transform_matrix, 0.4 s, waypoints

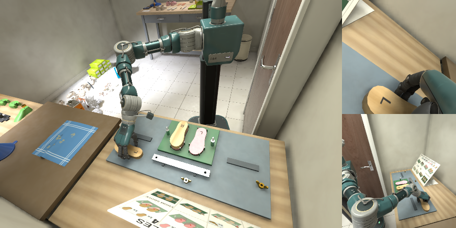R 570 -462 29, 6 -3 -100, 92 -39 6, 59, tips 14 9 124, 23 83 126, 7 84 125, -10 40 66, -21 39 60. Base. Camera 976 -195 647, -71 -10 -70, -2 99 -12
matrix: 0.388 0.920 0.056 0.570 0.922 -0.387 -0.028 -0.462 -0.004 0.063 -0.998 0.029; gripper: 0.059; thumb: 0.014 0.009 0.124; index: 0.023 0.083 0.126; middle: 0.007 0.084 0.125; ring: -0.010 0.040 0.066; little: -0.021 0.039 0.060
base: 0.000 0.000 0.000

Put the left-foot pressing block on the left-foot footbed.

matrix: 0.389 0.919 0.057 0.570 0.921 -0.388 -0.030 -0.462 -0.005 0.064 -0.998 0.027; gripper: 0.031; thumb: 0.015 0.018 0.125; index: 0.023 0.069 0.126; middle: 0.006 0.078 0.125
